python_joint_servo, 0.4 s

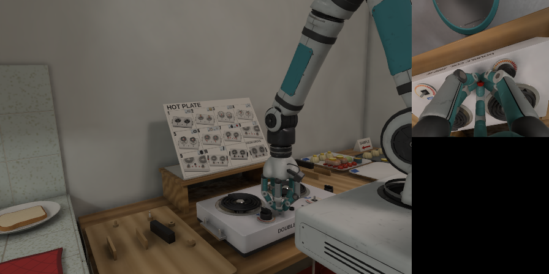R joints -2 11 139 0 30 -17, 403 14 98, 0 0 -100, 94 33 0, 10, tips 0 -12 145, 12 -4 145, 8 11 146, -8 11 146, -12 -4 146. Torso joints 694. Base. Camera -159 554 446, 87 -47 -18, -48 -87 -5
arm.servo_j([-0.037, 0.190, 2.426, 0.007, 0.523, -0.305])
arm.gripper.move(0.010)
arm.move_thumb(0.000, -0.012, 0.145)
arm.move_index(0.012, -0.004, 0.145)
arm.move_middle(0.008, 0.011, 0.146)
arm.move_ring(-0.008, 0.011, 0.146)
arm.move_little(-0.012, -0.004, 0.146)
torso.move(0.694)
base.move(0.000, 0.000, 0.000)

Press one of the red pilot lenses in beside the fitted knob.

arm.servo_j([-0.039, 0.212, 2.429, 0.007, 0.498, -0.304])
arm.gripper.move(0.000)
arm.move_thumb(0.000, -0.006, 0.142)
arm.move_index(0.003, 0.000, 0.140)
arm.move_middle(-0.001, 0.002, 0.138)
arm.move_ring(-0.001, 0.003, 0.140)
arm.move_little(-0.002, 0.001, 0.140)
